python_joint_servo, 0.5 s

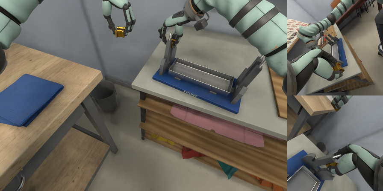R joints 97 45 -46 69 108 -88 6, 694 -101 135, 13 -7 -99, 52 85 0, 28, tips 13 24 104, 18 56 106, 4 72 105. L joints 110 40 -51 51 151 -116 -16, 629 68 207, 0 0 -100, 13 99 0, 20, tips 13 -23 104, 17 -55 105, 4 -55 105. Torso joints 122. Base. Head 0 34. Camera 238 -1 395, 62 0 -79, 0 -100 0
right.servo_j([1.688, 0.785, -0.808, 1.203, 1.886, -1.528, 0.109])
right.gripper.move(0.028)
right.move_thumb(0.013, 0.024, 0.104)
right.move_index(0.018, 0.056, 0.106)
right.move_middle(0.004, 0.072, 0.105)
left.servo_j([1.926, 0.692, -0.883, 0.884, 2.642, -2.028, -0.274])
left.gripper.move(0.020)
left.move_thumb(0.013, -0.023, 0.104)
left.move_index(0.017, -0.055, 0.105)
left.move_middle(0.004, -0.055, 0.105)
torso.move(0.122)
base.move(0.000, 0.000, 0.000)
head.move(0.000, 0.601)

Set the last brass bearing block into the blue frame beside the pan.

right.servo_j([1.628, 0.863, -0.913, 1.636, 1.287, -1.413, 0.269])
right.gripper.move(0.013)
right.move_thumb(0.014, 0.044, 0.098)
right.move_index(0.017, 0.042, 0.101)
right.move_middle(0.004, 0.073, 0.105)
left.servo_j([1.926, 0.691, -0.883, 0.881, 2.642, -2.029, -0.275])
left.gripper.move(0.005)
left.move_thumb(0.015, -0.043, 0.097)
left.move_index(0.017, -0.042, 0.101)
left.move_middle(0.003, -0.047, 0.101)
